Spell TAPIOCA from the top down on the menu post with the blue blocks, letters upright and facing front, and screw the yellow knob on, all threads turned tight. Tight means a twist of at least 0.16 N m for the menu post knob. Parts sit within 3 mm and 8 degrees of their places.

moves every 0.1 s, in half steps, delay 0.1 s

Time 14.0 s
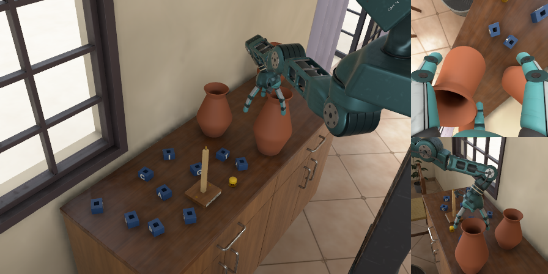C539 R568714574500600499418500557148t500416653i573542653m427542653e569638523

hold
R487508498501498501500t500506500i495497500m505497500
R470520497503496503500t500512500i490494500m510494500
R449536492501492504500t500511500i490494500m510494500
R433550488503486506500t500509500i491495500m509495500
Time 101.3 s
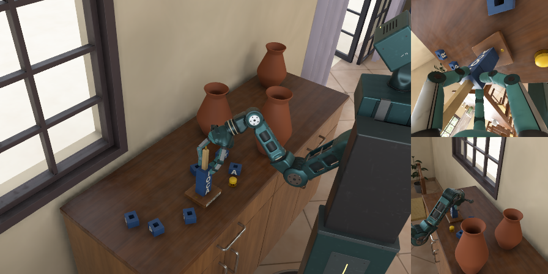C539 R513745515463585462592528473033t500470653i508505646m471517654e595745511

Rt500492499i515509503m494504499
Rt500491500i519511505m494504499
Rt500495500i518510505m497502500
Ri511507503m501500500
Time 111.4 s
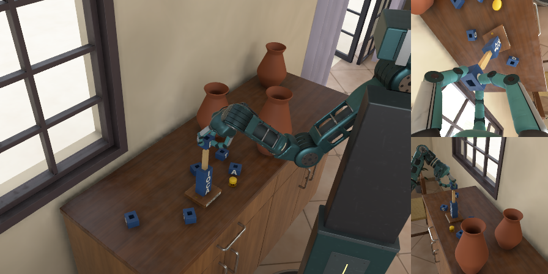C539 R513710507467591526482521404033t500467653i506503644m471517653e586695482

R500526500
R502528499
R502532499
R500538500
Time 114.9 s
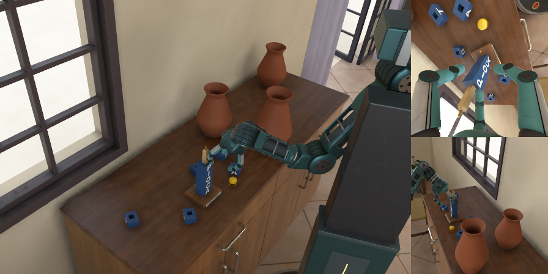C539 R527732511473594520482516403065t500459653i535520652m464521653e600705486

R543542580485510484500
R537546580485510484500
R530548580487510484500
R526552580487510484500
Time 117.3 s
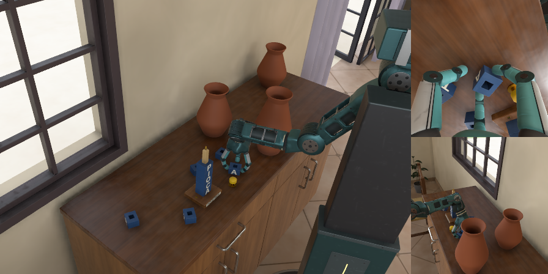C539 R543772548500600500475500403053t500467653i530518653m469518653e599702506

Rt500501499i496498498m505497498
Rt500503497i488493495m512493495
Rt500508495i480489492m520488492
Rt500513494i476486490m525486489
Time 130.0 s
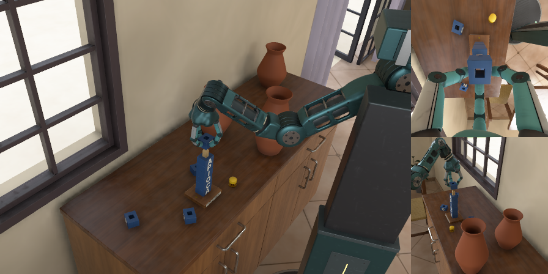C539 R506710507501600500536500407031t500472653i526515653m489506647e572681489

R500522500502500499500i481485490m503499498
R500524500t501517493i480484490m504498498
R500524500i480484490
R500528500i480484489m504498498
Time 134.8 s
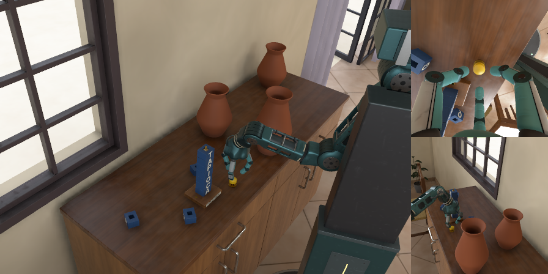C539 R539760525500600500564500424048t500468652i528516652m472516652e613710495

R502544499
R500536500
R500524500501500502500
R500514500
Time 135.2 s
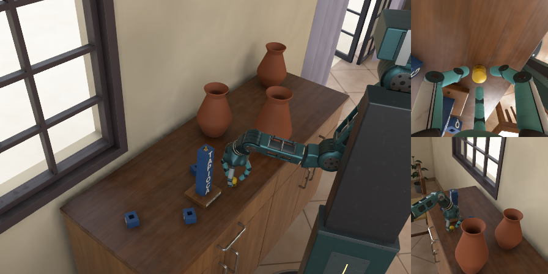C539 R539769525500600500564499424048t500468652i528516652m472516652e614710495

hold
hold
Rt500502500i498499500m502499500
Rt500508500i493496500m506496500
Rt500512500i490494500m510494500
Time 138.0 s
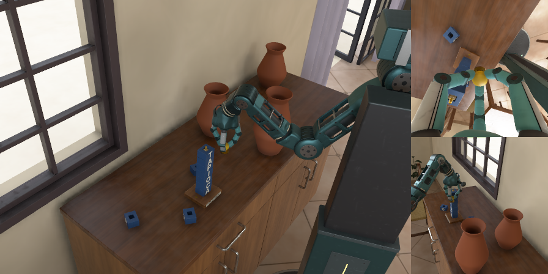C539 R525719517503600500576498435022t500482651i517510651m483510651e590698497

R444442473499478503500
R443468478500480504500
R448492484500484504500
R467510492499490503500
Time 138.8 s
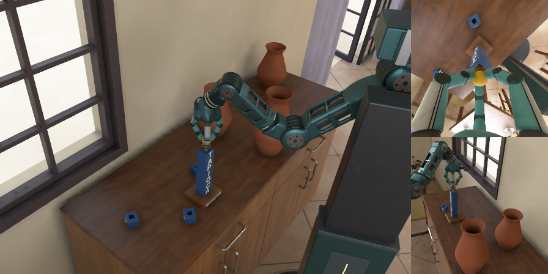C539 R509709510501600500588499452022t500482651i517510651m483510651e579688496

hold
R500500500
hold
R500500500
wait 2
R500502500
R500504500
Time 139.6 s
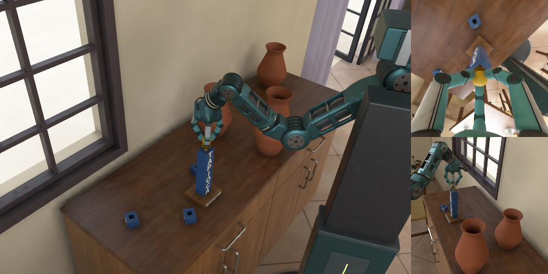C539 R509709510500600500588500452022t500482651i517510651m483510651e579689495

R500508500
R501510502
R501510502
R502510499
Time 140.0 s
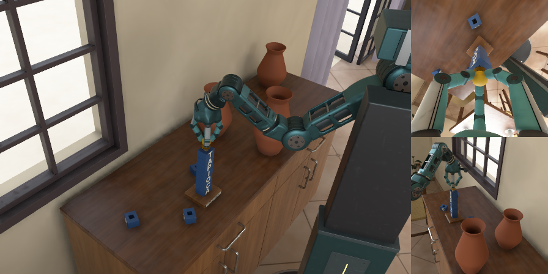C539 R509711510500600501588500452022t500482651i517510651m483510651e579689495

R502510499
R500508500
R502500499
hold
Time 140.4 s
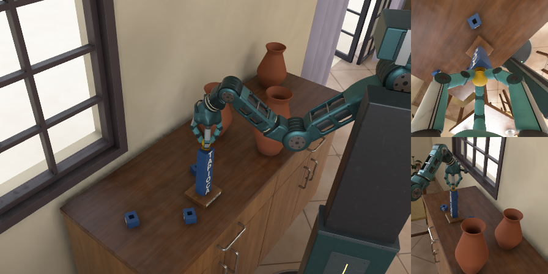C539 R509712511500600501588500452022t500482651i517510651m483510651e580690495

hold
hold
hold
hold
R501500497500516500500
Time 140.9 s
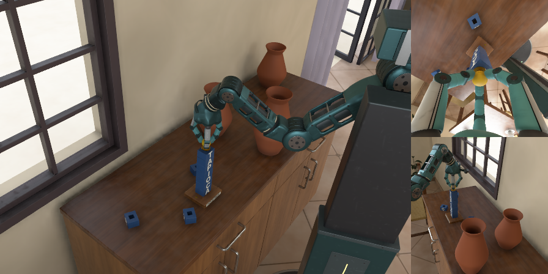C539 R509712511500600500588500452022t500482651i517510651m483510651e580690495

R501500497500532500500
R501502497500544500500
R501502497500550500500
R501500497500552500500
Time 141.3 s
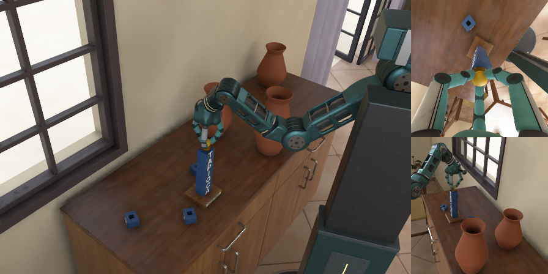C539 R509712511500600500573500431022t500482651i517510651m483510651e579689494

R501502497500546500500t500519490i475486484m524486485
R501502497500528500500t500507497i491495496m509495496
Rt500499500i500500501m499500500
Rt500499500i501501500
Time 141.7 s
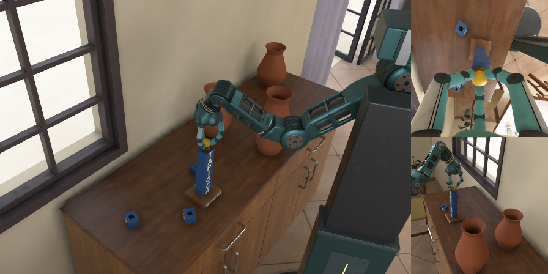C539 R509712511500600500552500415023t500481651i517510651m482510651e576686492

R499502498t500499500i501501500m499501500
Rt500499500i502501500m499501500
Rt500494500i505503500m495503500
Rt500492500i507504500m494503500
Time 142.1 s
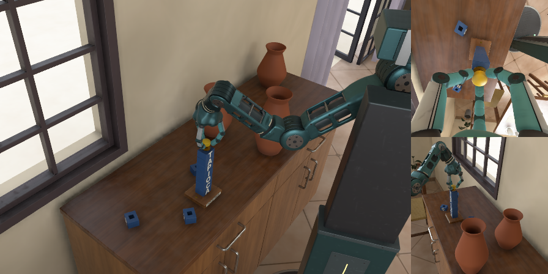C539 R509712510500600500552500414029t500478652i520511652m480511651e576686492

Ri505503500m495503501
Rt500497501
R500500500500498500500
R502500499500492500500
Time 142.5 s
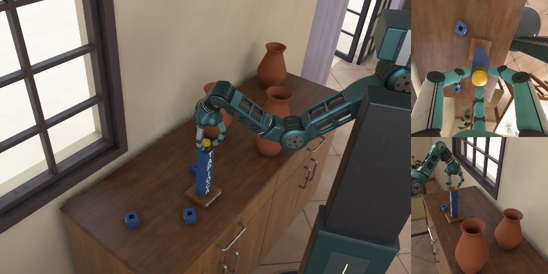C539 R509712510500600500552500415042t500471652i525515652m475514652e576686492

R508500499498486501500
R533500497498486501500
R551500499500490500500
R516500530500494500500
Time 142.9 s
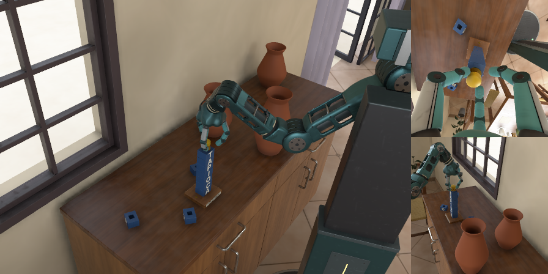C539 R514713510500600500559500420043t500470653i526515652m475515652e579689492

R464500556
R428500520
R421502476
R470504437m507496499
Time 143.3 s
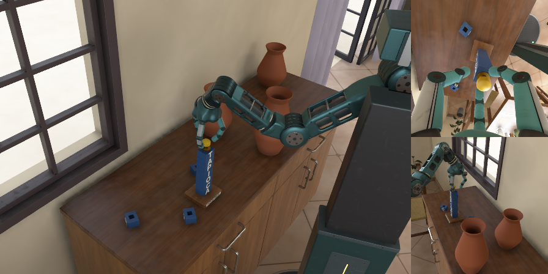C539 R506712514500600499561499421045t500470653i526515652m471517653e576686496

R530500425m502499500
R568502461i490494499
R574498524
R533502571i499499500
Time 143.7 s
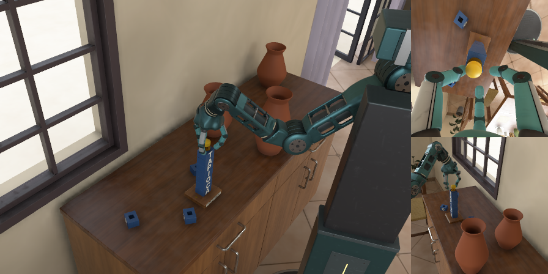C539 R511712506498600500561501421050t500460655i526515653m474515653e579689490

R477504576t500512497
R436500528t500504499
R427502474502502499500t500501500m508495498
R470504432t500499500m508496498
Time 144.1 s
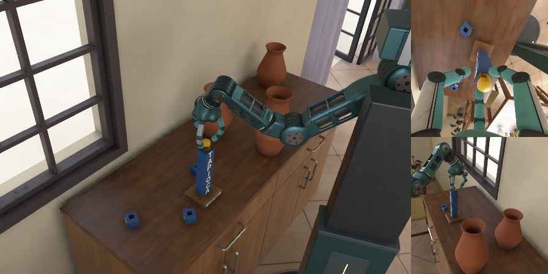C539 R508712515500600499561499421047t500471652i526515653m468518654e576686496

R529500423m502499499
R568500461t500499500i490494498
R576498527
R534502573i499499500
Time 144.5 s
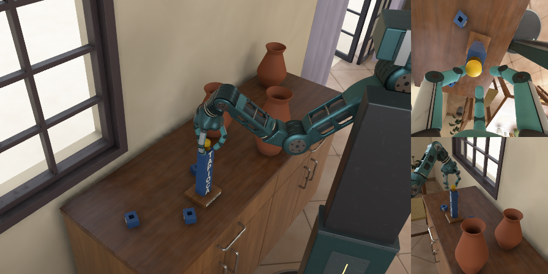C539 R511712505498600500561501421050t500460654i526515653m475515652e578688490

R480504577t500512497
R436500528t500504499
R425500474t500501500
R470502432t500499501m508495499
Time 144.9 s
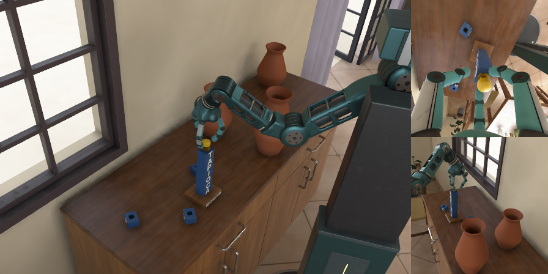C539 R506712514500600499561499421045t500471652i526515653m471517653e576686496

R531500423m502499500
R568502461i490494498
R576500527
R534502573i499499500
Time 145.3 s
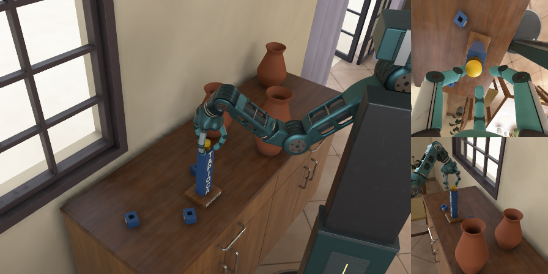C539 R511712505498600500561501421050t500461655i526515653m474515653e578689490

R480502577t500512497
R436500528t500504499
R424502472t500501500m509495498
R470502432t500499500m508495498
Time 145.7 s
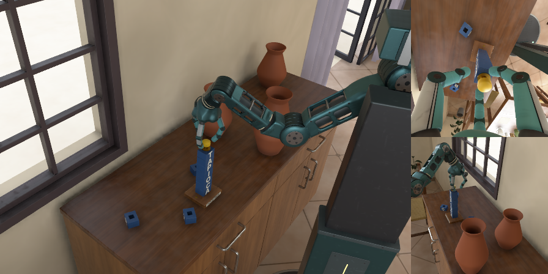C539 R508713515500600499561499421048t500471652i526515653m468519654e576686496

R531500423m503499499
R569502463i489494497
R576498527i495497498m499500500
R534502573t500505499
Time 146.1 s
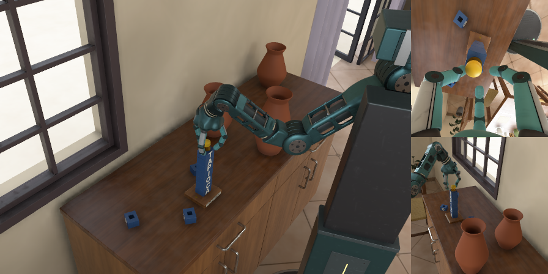C539 R511713505498600500561501421049t500460654i526515652m475515652e579689490

R480502577t500512497i501500500
R436498528t500504499
R424502472t500501500m509495498
R470504430m509495498
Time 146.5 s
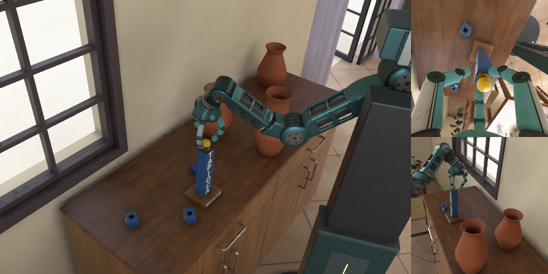C539 R506713514500600499561499421045t500471652i526515652m470517653e576686496

R529500423t500499501m503499500
R569502463t500499500i490494498
R577498529
R534502573i498499500
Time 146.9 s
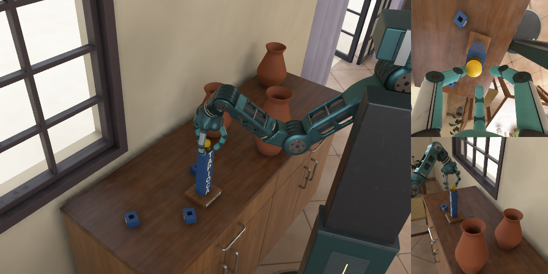C539 R510713504499600500561500421047t500466654i527516652m475515652e579689490

R479502575t500512498
R436500528t500504499
R425502474t500501500
R470504432m508496498
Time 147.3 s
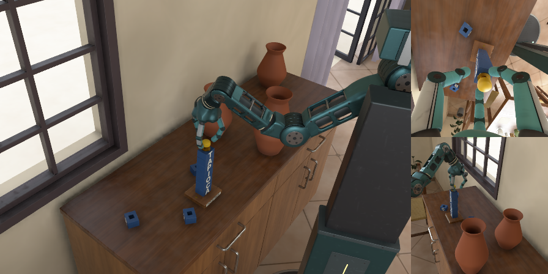C539 R506713514500600499561499421045t500471652i525515652m471517654e576686496

R531500423m502499499
R568500461i490494498
R576498527
R534502573i499499500
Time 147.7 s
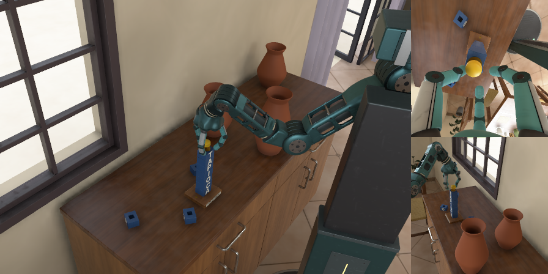C539 R511713505498600500561501421049t500461655i526515652m475515652e579689490

R480502577t500512497
R436498528t500504499
R424502472t500501500
R470504430t500499500m508495498
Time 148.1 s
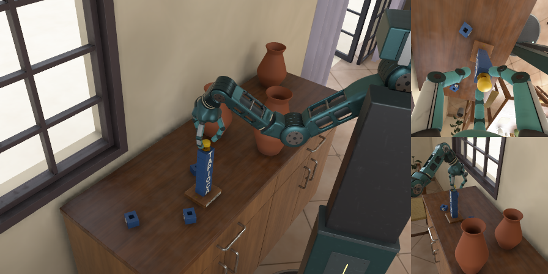C539 R508713515500600499561499421047t500471652i526515653m468519654e576686496

R531502423m502499499
R569502463t500499500i490494498m501500500
R577498529
R534502573i499499499
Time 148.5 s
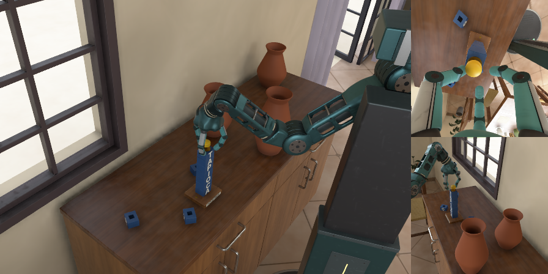C539 R511713505498600500561501421050t500461654i526515653m474515652e579689490

R483502576t500512498
R469498524t500504499
R475500471t500501500
R486502465t500499500m511494497
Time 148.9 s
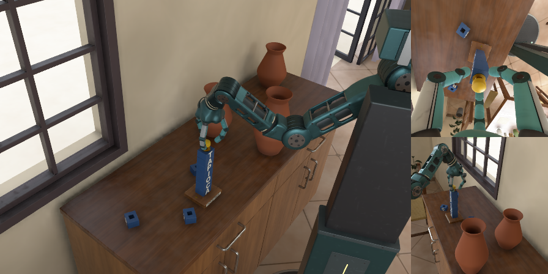C539 R511713514500600499561499421046t500471652i525515652m469518654e578688495

R496500484m505497499
Rm501499500
hold
Rm499501500
